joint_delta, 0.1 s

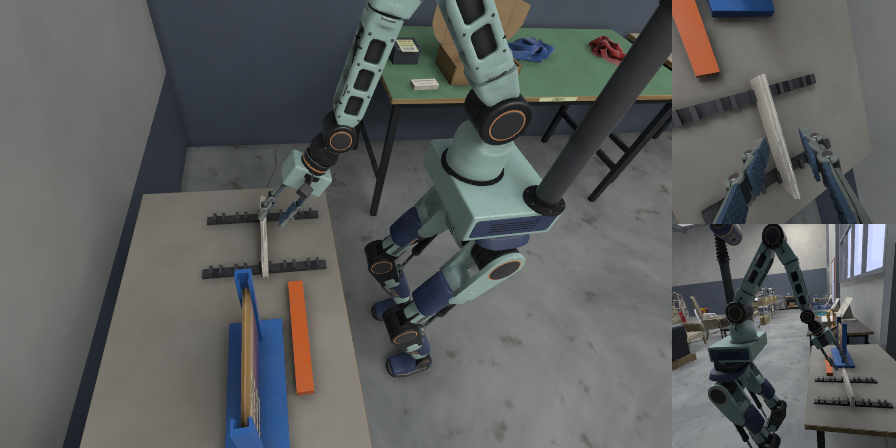R joints 4 31 2 135 2 -16 88, 504 -14 140, 51 -1 -86, 86 -3 51, 44. Torso joints 366. Base. Camera 519 610 838, -17 -63 -76, -98 18 7

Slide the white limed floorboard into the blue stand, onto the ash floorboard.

R505517494433495607495500
